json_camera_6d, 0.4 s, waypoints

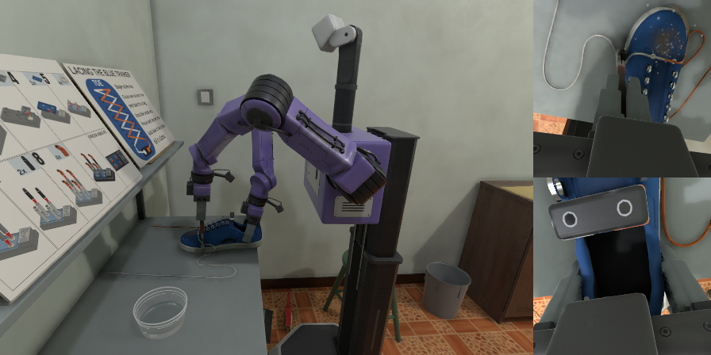R -75 205 1045, -30 92 26, -12 -31 94, 73. L -214 123 921, -12 92 37, -20 -39 90, 9. Base. Camera 567, 2 -95 -31
{"right": {"position": [-0.075, 0.205, 1.045], "rotation": [-0.945, -0.257, -0.200, -0.117, -0.307, 0.944], "gripper": 0.073}, "left": {"position": [-0.214, 0.123, 0.921], "rotation": [-0.972, -0.033, -0.233, -0.203, -0.386, 0.900], "gripper": 0.009}, "base": [0.000, 0.000, 0.000]}

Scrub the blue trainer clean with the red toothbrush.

{"right": {"position": [-0.076, 0.211, 1.047], "rotation": [-0.944, -0.256, -0.208, -0.124, -0.311, 0.942], "gripper": 0.063}, "left": {"position": [-0.239, 0.123, 0.918], "rotation": [-0.955, 0.005, -0.298, -0.275, -0.401, 0.874], "gripper": 0.000}, "base": [0.000, 0.000, 0.000]}
